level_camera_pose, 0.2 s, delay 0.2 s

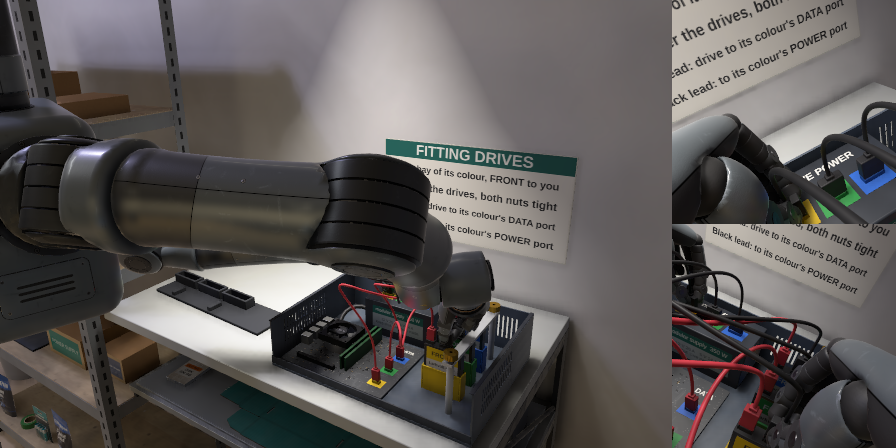R 176 507 833, -21 95 23, 57 -7 82, 1, tips 17 40 123, 25 58 124, 6 57 124, -14 43 57. L 94 520 1068, 31 94 -12, -64 11 -76, 1, tips 17 -37 122, 24 -56 125, 6 -55 124, -13 -42 57. Base. Camera 636, -1 34 94, 100 3 0
R544627458479595523557493582001t500500500i500500500m500500500r500500500 L523630517531594488436511424001t500500500i500500500m500500500r500500500 B500500500

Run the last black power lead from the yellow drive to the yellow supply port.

R543632458477595521556495583000t509545470i498477489m500477487 L523635517529595488437509422000t508457473i498526486m500523485
